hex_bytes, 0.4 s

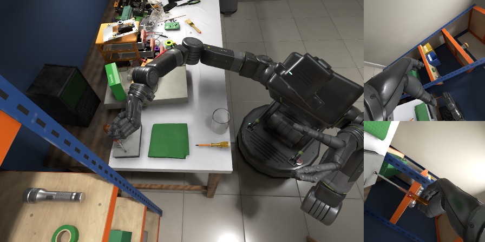R -272 583 311, -85 19 -50, 52 9 -85, 15, tips 15 30 124, 21 60 125, 4 60 125, -12 59 121, -28 57 110. L 252 483 194, -98 -4 22, 22 -8 97, 96, tips 15 12 123, 21 -106 124, 4 -106 125, -13 -107 122, -28 -104 102. Camera 1530, -6 86 51, 100 7 0

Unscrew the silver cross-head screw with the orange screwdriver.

8037D87FF3FA78A749FF88008008008008008008008008008008008008008008007FE801807800800800000800800800800800800800800800800800800800800800
